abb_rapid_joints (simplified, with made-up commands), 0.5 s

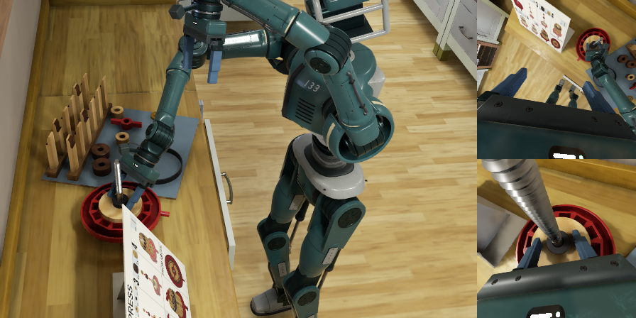R joints 91 8 -112 69 -121 35 56, 650 51 1031, 63 35 -69, 49 -87 0, 61. L joints 153 3 -129 54 -45 111 -138, 458 126 1473, 18 29 -94, 20 -95 -26, 110. Torso joints 504. Base. Camera 810 1212 2239, -29 -68 -67, -94 34 7
T_ROB_R: MoveAbsJ [90.8,8.2,-112.1,69.5,-121.0,34.7,56.3], v10, fine, tool0;
T_ROB_R: g_MoveTo 60.7;
T_ROB_L: MoveAbsJ [153.4,3.4,-129.1,53.9,-45.3,110.7,-138.5], v10, fine, tool0;
T_ROB_L: g_MoveTo 110.0;
Set_torso [504.4];
Set_base [0.0,0.0,0.0];

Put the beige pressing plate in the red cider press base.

T_ROB_R: MoveAbsJ [93.4,12.2,-111.5,75.9,-121.0,36.6,56.8], v60, fine, tool0;
T_ROB_L: MoveAbsJ [153.4,3.3,-129.1,53.8,-45.3,110.7,-138.4], v10, fine, tool0;
Set_base [0.0,-0.1,0.0];
